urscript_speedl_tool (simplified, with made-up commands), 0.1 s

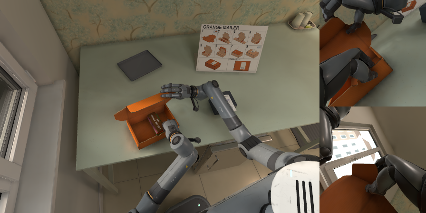R 35 711 534, -99 15 0, -13 -88 -45, 43, tips 17 17 123, 26 76 125, 6 77 124, -15 71 121. L 72 873 425, -7 97 23, 29 24 -93, 1, tips 17 -37 124, 24 -56 125, 6 -53 124, -13 -50 121. Base. Camera 1938, 1 84 55, 100 -2 0

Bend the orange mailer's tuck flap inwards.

right: speedl(in_tool([-0.039, -0.017, -0.038, 0.08, 0.01, 0.53]), a=5)
right: rq_move(138)
right: set_thumb([0.000, 0.000, 0.000])
right: set_index([-0.002, 0.016, 0.008])
right: set_middle([0.000, 0.000, 0.000])
right: set_ring([-0.002, 0.030, 0.000])
left: speedl(in_tool([-0.076, -0.017, -0.128, 0.00, 0.00, 0.00]), a=5)
left: rq_move(246)
left: set_thumb([0.000, 0.014, -0.001])
left: set_index([0.001, -0.012, 0.001])
left: set_middle([0.000, -0.019, -0.002])
left: set_ring([0.000, -0.010, 0.000])
set_base([0.000, 0.000, 0.00])
